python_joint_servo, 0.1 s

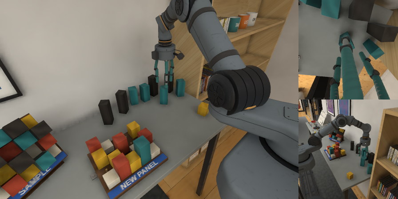R joints -16 39 48 70 -20 73 -98, 636 -132 141, 0 0 -100, 82 -57 0, 72. Torso joints 832. Base. Camera 89 398 557, 65 -49 -57, -63 -77 -5
arm.servo_j([-0.280, 0.673, 0.839, 1.221, -0.352, 1.270, -1.716])
arm.gripper.move(0.072)
torso.move(0.832)
base.move(0.000, 0.000, 0.000)

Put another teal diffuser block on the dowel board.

arm.servo_j([-0.285, 0.679, 0.847, 1.227, -0.346, 1.253, -1.712])
